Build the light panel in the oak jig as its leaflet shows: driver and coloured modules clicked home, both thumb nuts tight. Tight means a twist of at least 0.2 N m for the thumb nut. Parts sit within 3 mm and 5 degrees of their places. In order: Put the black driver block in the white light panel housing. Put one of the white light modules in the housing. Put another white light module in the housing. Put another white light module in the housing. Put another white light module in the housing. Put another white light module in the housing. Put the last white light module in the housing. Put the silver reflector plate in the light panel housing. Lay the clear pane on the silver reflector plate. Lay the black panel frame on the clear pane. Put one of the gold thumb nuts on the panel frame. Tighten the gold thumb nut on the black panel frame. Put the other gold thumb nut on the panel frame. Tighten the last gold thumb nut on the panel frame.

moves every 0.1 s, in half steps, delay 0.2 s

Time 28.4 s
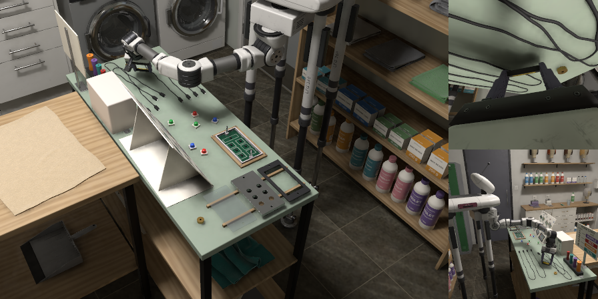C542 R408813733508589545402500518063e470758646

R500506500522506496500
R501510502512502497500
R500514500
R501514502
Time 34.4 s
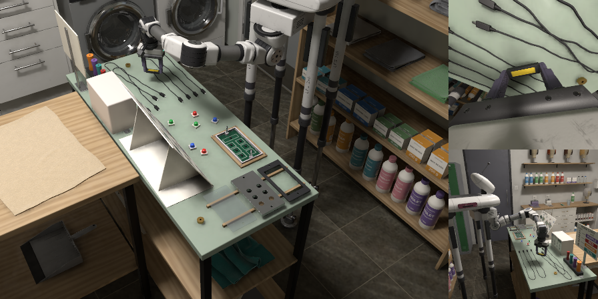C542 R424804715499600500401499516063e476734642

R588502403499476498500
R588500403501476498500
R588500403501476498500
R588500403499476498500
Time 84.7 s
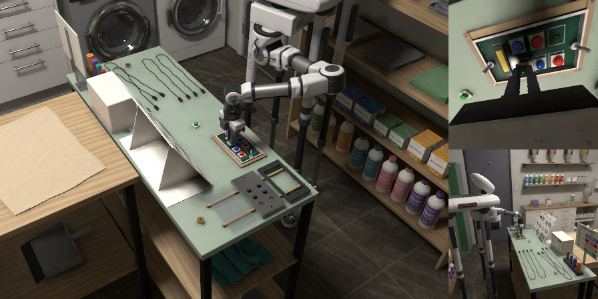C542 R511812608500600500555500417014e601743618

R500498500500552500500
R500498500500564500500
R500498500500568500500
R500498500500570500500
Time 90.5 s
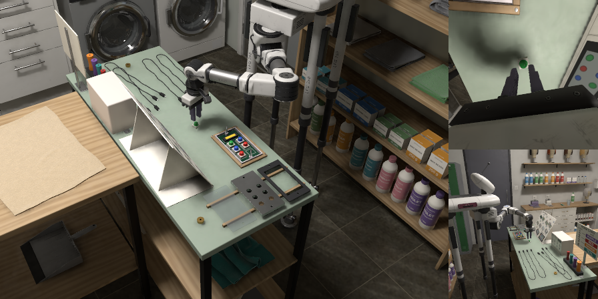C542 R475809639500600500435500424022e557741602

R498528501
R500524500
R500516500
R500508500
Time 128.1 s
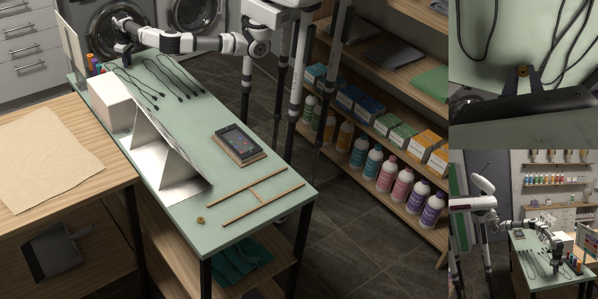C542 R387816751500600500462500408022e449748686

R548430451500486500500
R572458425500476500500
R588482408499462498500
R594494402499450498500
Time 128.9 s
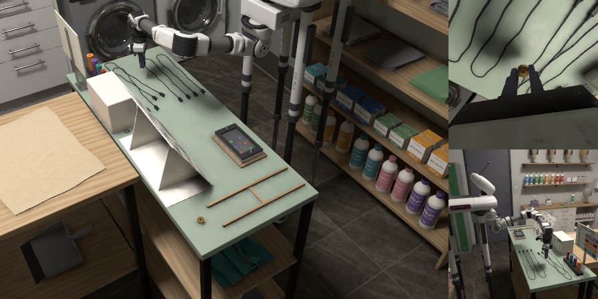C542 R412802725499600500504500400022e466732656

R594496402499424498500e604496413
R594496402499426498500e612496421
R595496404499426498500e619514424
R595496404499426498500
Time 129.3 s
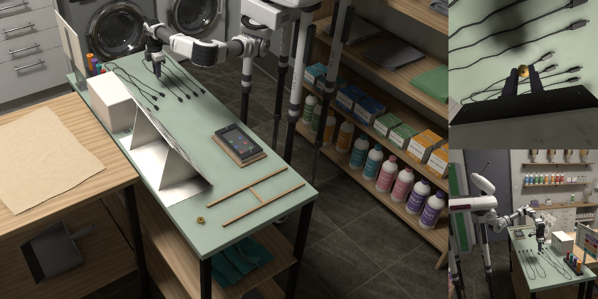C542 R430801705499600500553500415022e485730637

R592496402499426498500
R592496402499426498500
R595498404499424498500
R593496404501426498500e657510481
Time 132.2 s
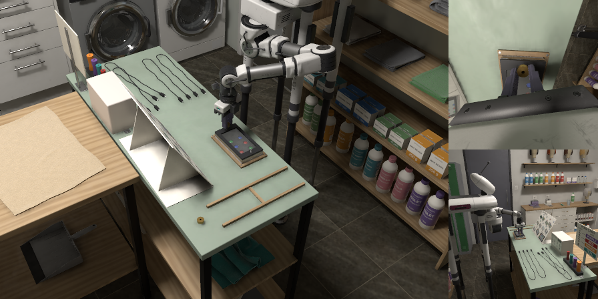C542 R507806625500600500565500576022e596736641

hold
R500500500
hold
hold
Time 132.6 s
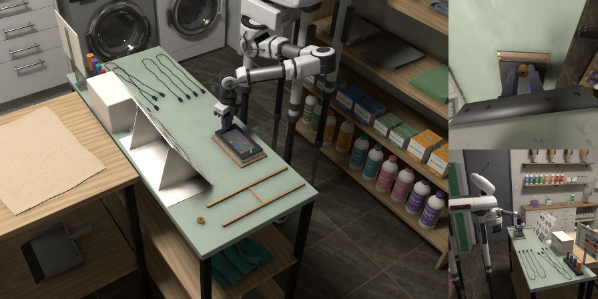C542 R507808625500600500565500576022e596738641

R500500500500546500500
R500500500500594500500
R499500498500620500500
R499500498499622502500
R500500500499624502500
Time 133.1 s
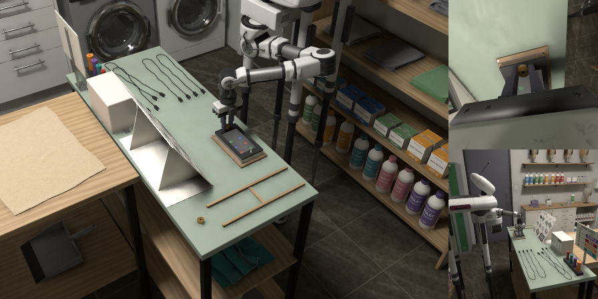C542 R507808625500600500590500544022e596740640

R500500500499624502500
R500500500501622502500
R500500500501622502500
R500500500499622502500
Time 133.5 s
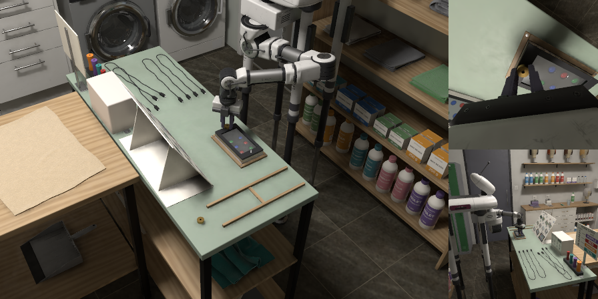C542 R507808625500600500592500461022e596744640

R500498500499624502500e499524498
R500498500501624502500
R500500500501624502500
R500500500498622501500
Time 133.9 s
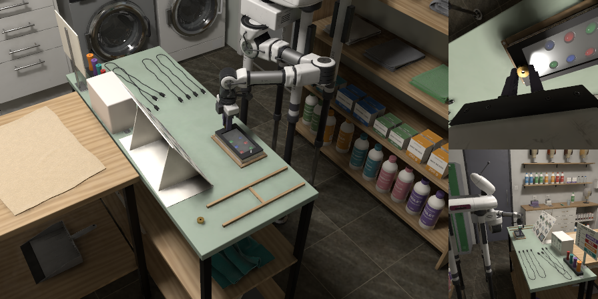C542 R507808625500600500530500405022e597748639

R502500499498622501500
R502498499500622500500
R502498499500624500500
R501500498499624502500
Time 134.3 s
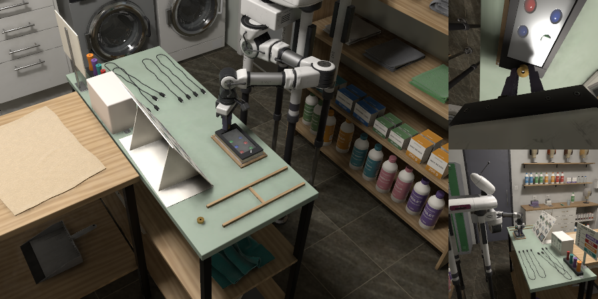C542 R507808625500600500448500415022e597752639

R501500498499622502500
R501498498498622501500
R501498498498624501500
R501498498498624501500
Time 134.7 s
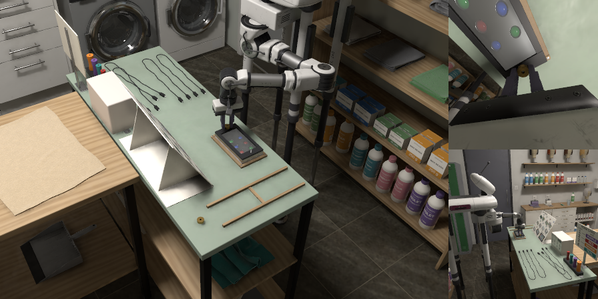C542 R507808625500600500401500484022e597755639

R501500498498622501500
R501500498499622502500
R501498498499616502500e498518501
R499498498499576502500
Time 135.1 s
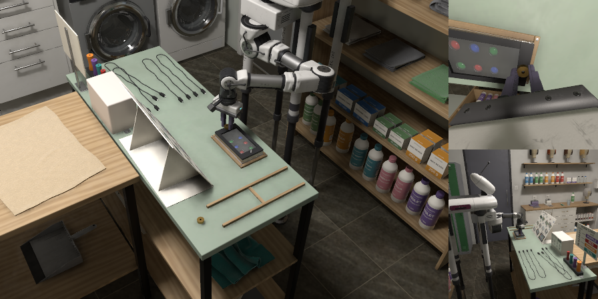C542 R507808625500600500423500564022e596757638

hold
hold
R500500500500500500500
hold
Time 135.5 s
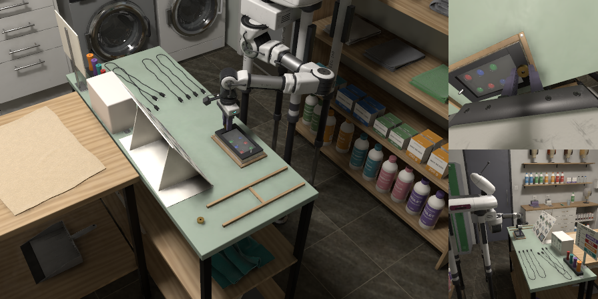C542 R507808625500600500458500591022e596760638

R499498498500500500510
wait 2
R500500500
R501500502500474500500
R501500502500428500500
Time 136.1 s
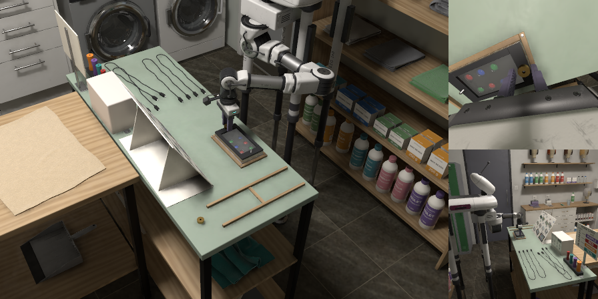C542 R507808625500600500458500591032e596759638

R500500500499392498500
R500500500499378498500
R500500500500374500500e498492501
R500500500500374500500
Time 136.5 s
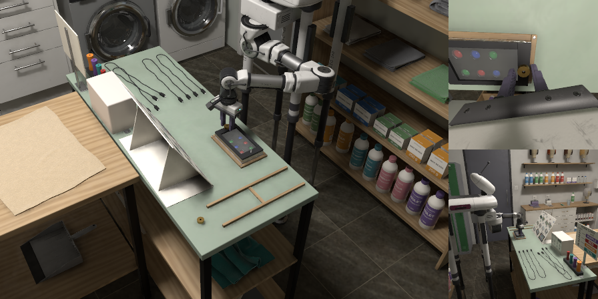C542 R507808625500600500418500558032e597758638

R500500500502376499500
R500500500502376499500
R500500500500374500500
R500500500500374500500e501492502
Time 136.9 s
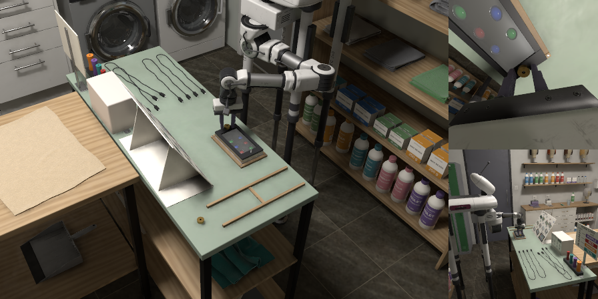C542 R507808625500600500403500474032e597755638

R500500500500376500500
R500500500500376500500
R500500500500376500500
R500500500502374499500
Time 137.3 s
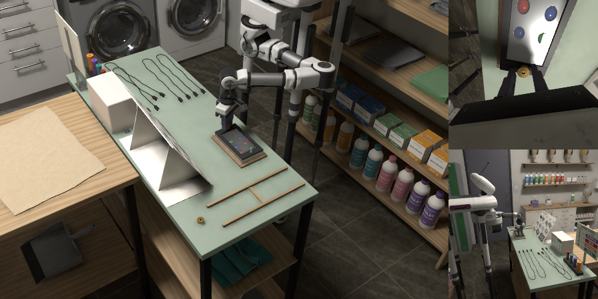C542 R507808625500600500458500409032e597753639

R500500500502374499500
R500500500499376498500e496486499
R500500500499376498500
R500500500500376500500
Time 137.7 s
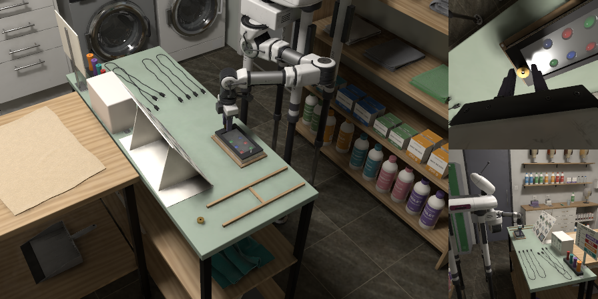C542 R507808625500600500543500410032e597749639

R500500500500374500500
R500500500500374500500
R500500500502376499500
R500500500502376499500e501482504
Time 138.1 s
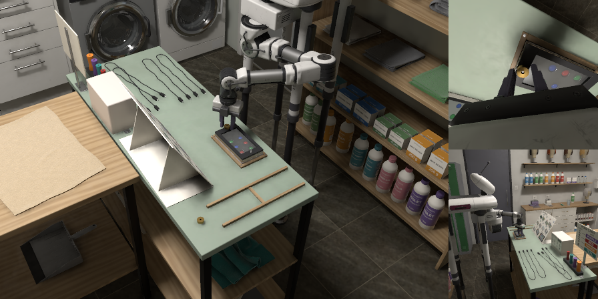C542 R507808625500600500597500474032e597745640

R500500500499376498500
R500500500499374498500
R498500501500402500500
R500500500500448500500
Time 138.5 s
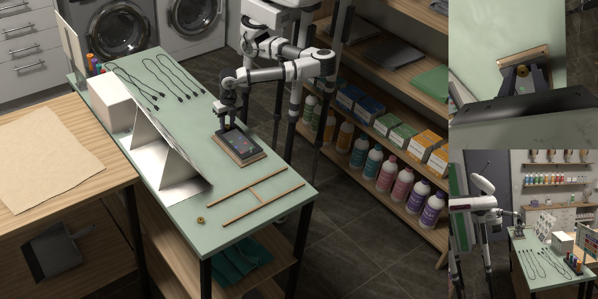C542 R507808625500600500582500557032e596741640

hold
R500500500500498500500
hold
R500500500500500500468
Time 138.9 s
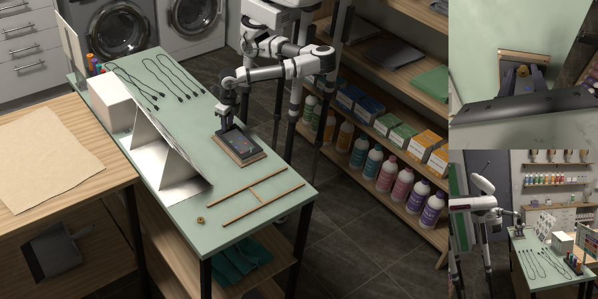C542 R507808625500600500558501582032e596737641

hold
hold
hold
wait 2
R500500500500508500500
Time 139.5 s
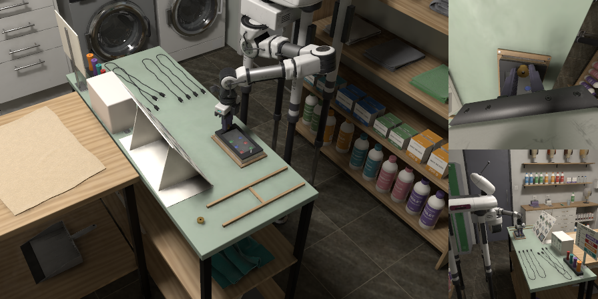C542 R507808625500600500558500582024e596737641

R500500500500550500500e503518497
R500500500500594500500
R500500500500618500500
R500500500501624502500
R500500500501626502500
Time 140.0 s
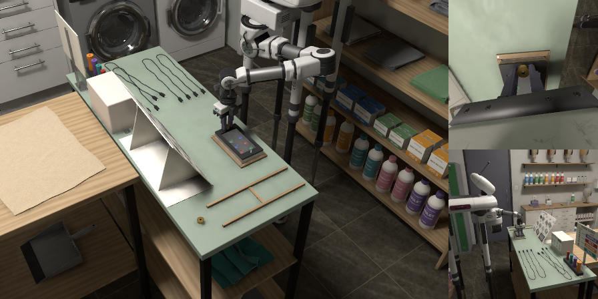C542 R507808625500600500581500559023e596740640

R500500500501626502500
R500500500499624502500
R500500500499624502500
R500500500501626502500e501526498
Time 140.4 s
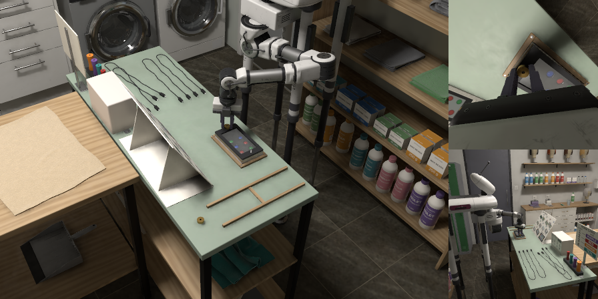C542 R507808625500600500597500476023e596744640

R500500500500626500500
R500500500500624500500
R499500498501624502500
R499500498501626502500
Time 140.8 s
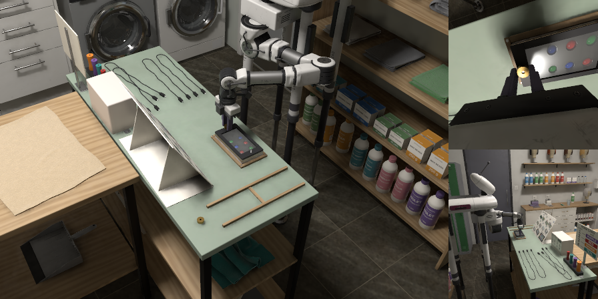C542 R507808625500600500544500410023e597749639

R500500500501626502500
R502500499500624500500
R502500499500624500500
R502500499498626501500
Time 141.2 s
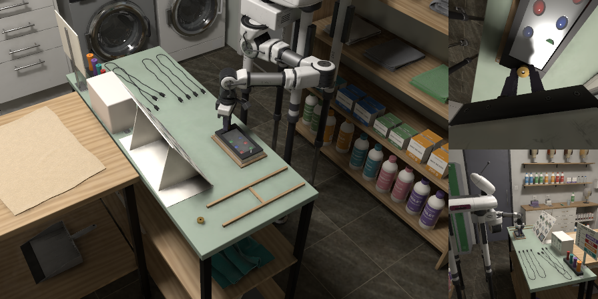C542 R507808625500600500460500409023e597752639

R500500500499626502500
R500500500501626502500
R499500498500624500500
R499500498498624501500
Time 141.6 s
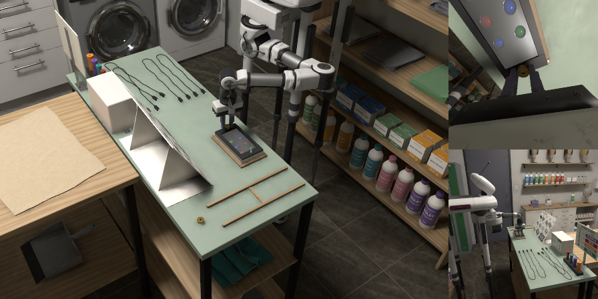C542 R507808625500600500404500472023e597755639

R499500498499626502500e502518499
R502500499499626502500
R500500500500618500500
R500500500500576500500
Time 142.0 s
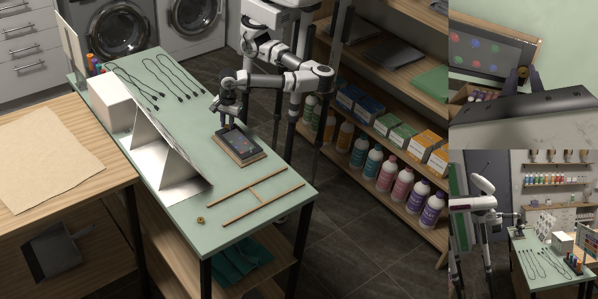C542 R507808625500600500417500556023e596757638

R500500500500532500500
hold
hold
R500500500500500500510
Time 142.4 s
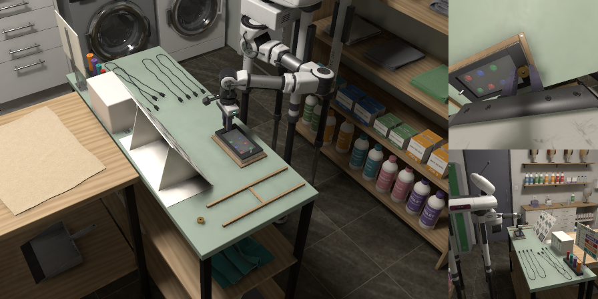C542 R507808625500600500459500591023e596759638

R500500500500500500509
hold
hold
R500500500500492500500
R500500500500452500500
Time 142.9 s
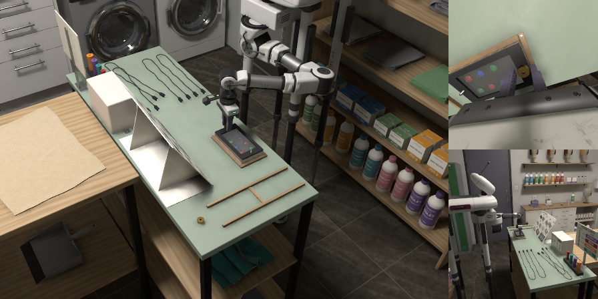C542 R507808625500600500460500591033e596759638

R500500500500406500500e502494501
R502500499500380500500
R500500500502376499500
R500500500502376499500e502490501
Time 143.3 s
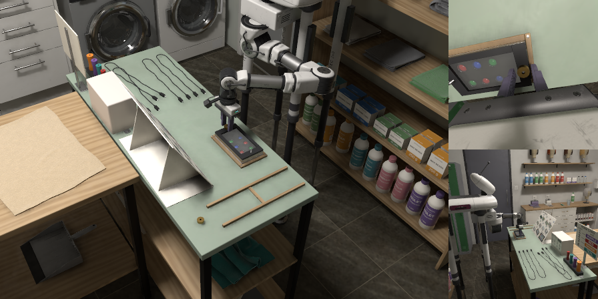C542 R507808625500600500433500574032e596758638

R500500500502376499500
R500500500499374498500
R500498500499374498500e500486500
R500500500500376500500
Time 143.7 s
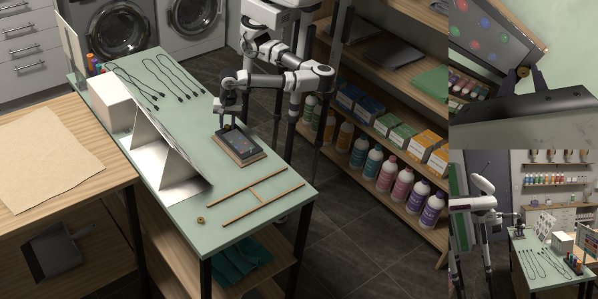C542 R507808625500600500400500497032e597756639

R500500500500376500500
R500500500500374500500
R500500500502374499500e498490501
R500500500502376499500
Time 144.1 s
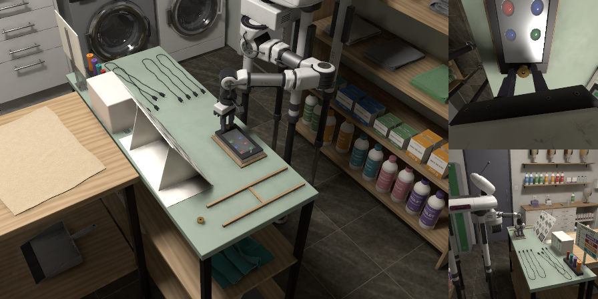C542 R507808625500600500438500421032e597753639

R500500500500376500500
R500500500499376498500
R500500500500374500500e499484502
R500500500500374500500
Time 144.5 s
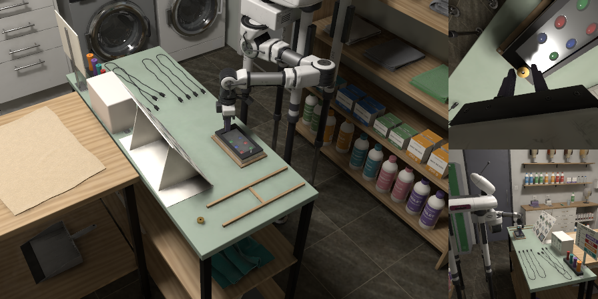C542 R507808625500600500521500402032e597750639

R500500500500376500500
R500500500501376498500e498480501
R500500500502376499500
R500500500500374500500
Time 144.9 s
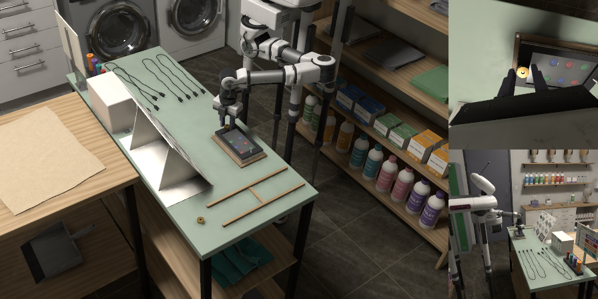C542 R507808625500600500588500453032e597746640

R500500500499374498500e499480502
R500500500499376498500
R500500500500384500500
R500500500500424500500
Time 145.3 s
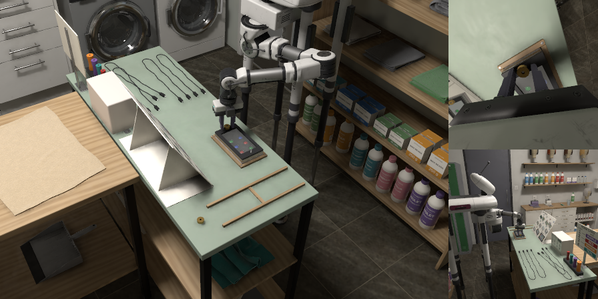C542 R507808625500600500593500538032e596742640

R500500500502468499500
R500500500
R500500500500500500500
hold
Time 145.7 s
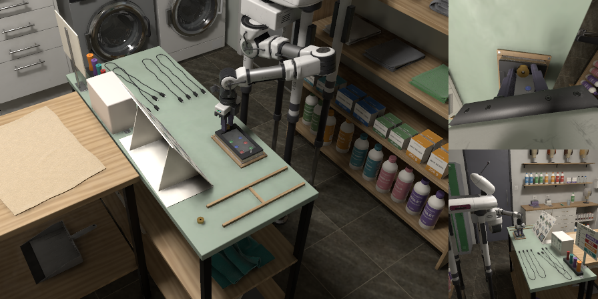C542 R507808625500600500559500581032e596738641

hold
R500500500500500500468
hold
hold
hold
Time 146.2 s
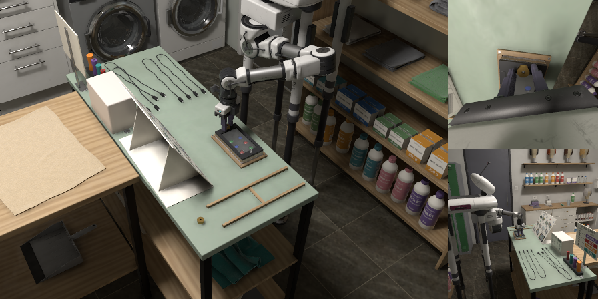C542 R507808625500600500559500581032e596738641

hold
hold
R500500500500526500500
R500500500500572500500
